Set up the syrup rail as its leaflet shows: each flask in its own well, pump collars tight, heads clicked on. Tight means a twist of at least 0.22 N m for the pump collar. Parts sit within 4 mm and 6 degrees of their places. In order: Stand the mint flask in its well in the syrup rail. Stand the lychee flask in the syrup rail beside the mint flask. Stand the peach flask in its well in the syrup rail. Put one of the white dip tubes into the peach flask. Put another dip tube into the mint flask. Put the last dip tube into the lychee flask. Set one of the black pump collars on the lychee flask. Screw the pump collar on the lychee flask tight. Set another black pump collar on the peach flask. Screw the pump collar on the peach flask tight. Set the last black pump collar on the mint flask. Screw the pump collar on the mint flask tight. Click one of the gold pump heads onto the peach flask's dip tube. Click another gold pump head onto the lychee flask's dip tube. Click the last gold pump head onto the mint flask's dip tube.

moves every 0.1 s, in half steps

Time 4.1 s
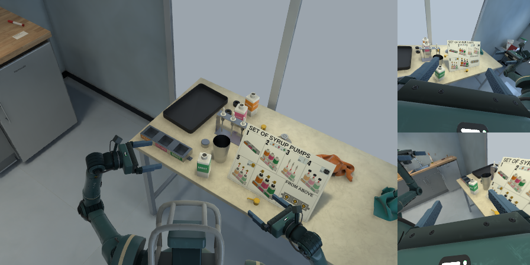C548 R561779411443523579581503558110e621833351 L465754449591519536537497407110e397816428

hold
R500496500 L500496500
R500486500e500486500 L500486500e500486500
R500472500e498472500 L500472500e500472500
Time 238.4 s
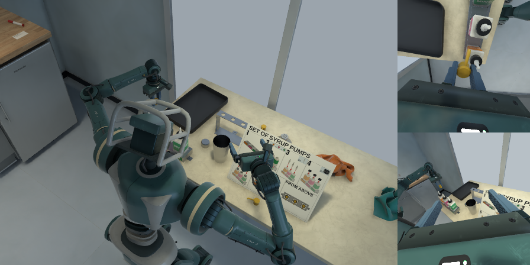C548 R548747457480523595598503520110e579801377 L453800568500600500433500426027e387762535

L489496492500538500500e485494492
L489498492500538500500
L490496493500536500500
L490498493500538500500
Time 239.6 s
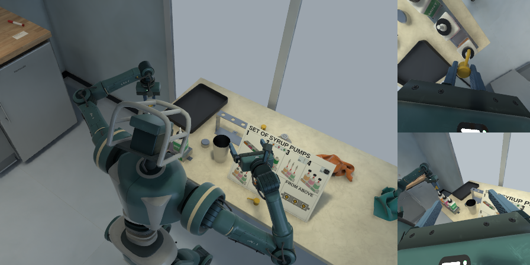C548 R548747457480523595598503520110e579801377 L446799563500600501400500506027e380763531

L489502492500538500500
L489504492499538498500
L492506493500538500500
L493508494500536500500
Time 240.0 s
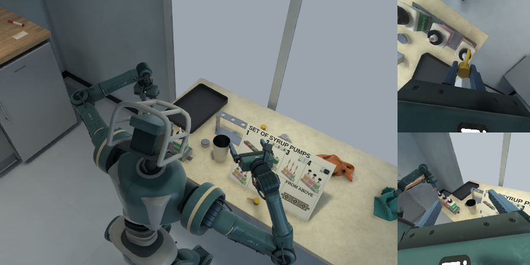C548 R548747457480523595598503520110e579801377 L444800561501600501406500534027e378764530

L494508496500536500500
L496510497500534500500
L499508498500528500500
L499506498500520500500
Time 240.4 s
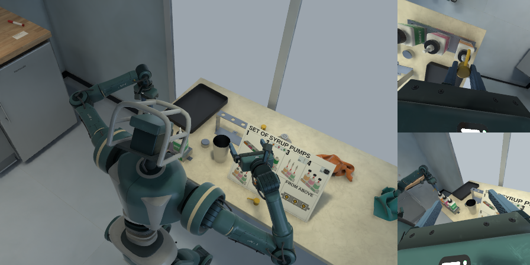C548 R548747457480523595598503520110e579801377 L443802561501600501416500554027e377764529

L498508501500512500500
L498510501500508500500
L500508500
L500508500e496496497
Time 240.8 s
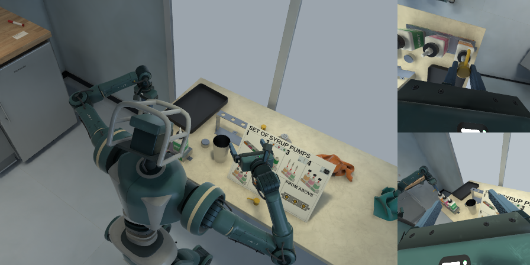C548 R548747457480523595598503520110e579801377 L443804561501600501419500558027e376765529

L500506500e496492497
L500504500e500498500
Le500502500
hold
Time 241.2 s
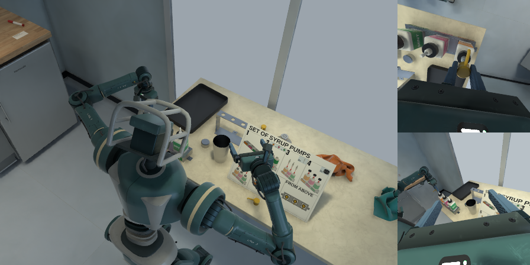C548 R548747457480523595598503520110e579801377 L443805561501600501419500558027e376764529

hold
L500502500
L500506500502502499500
L501510502502504499500
L501512502
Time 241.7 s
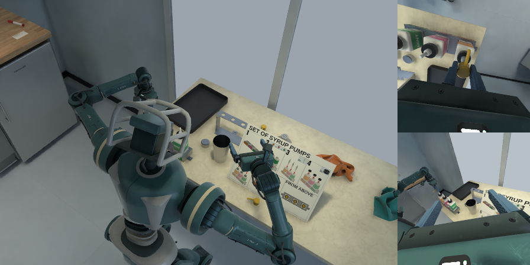C548 R548747457480523595598503520110e579801377 L443806561501600502420500559027e375765528

L500512500
L499512498
L500512500
L500512500
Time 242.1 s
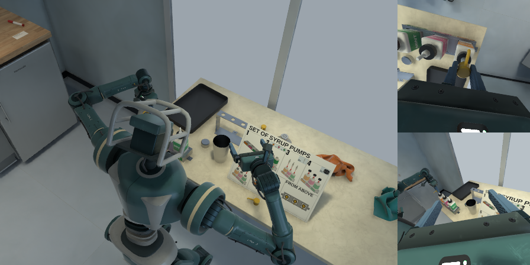C548 R548747457480523595598503520110e579801377 L443808561501600502420500560027e375765528

L500512500
L500512500
L500512500
L500516500
